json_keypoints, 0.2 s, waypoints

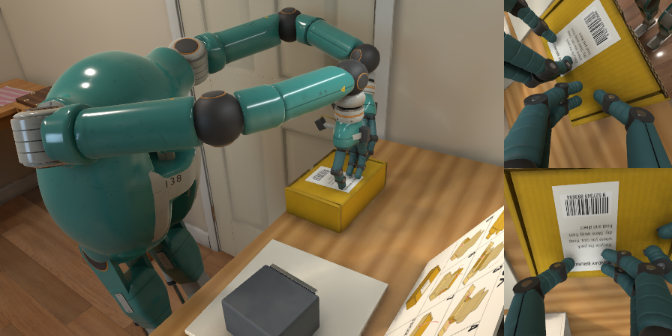R 507 128 968, 1 0 -100, 22 97 0, 37, tips 0 -27 146, 12 27 147, -12 26 147. L 504 226 973, 8 -52 -85, -67 60 -43, 15, tips 0 16 145, 12 -15 147, -12 -16 146. Base. Camera 719 -694 1503, -42 75 -51, 89 44 -9
{"right": {"points": [506.7, 127.6, 1088.5, 500.9, 100.2, 968.4, 513.7, 155.6, 968.6], "thumb": [0.0, -27.3, 145.8], "index": [11.5, 27.3, 146.5], "middle": [-11.5, 25.8, 146.7]}, "left": {"points": [493.9, 288.2, 1074.9, 491.9, 236.3, 965.4, 515.3, 215.4, 980.3], "thumb": [0.0, 16.3, 145.0], "index": [11.5, -15.4, 146.7], "middle": [-11.5, -15.9, 146.4]}, "base": [0.0, 0.0, 0.000]}

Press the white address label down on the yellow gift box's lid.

{"right": {"points": [509.8, 126.5, 1083.3, 503.7, 97.2, 963.3, 517.1, 155.2, 963.3], "thumb": [0.0, -27.9, 146.2], "index": [11.5, 27.1, 146.9], "middle": [-11.5, 28.1, 148.1]}, "left": {"points": [493.7, 288.1, 1069.4, 487.9, 239.7, 957.6, 517.8, 213.0, 976.3], "thumb": [0.0, 25.4, 148.9], "index": [11.5, -15.7, 146.8], "middle": [-11.5, -16.0, 146.3]}}
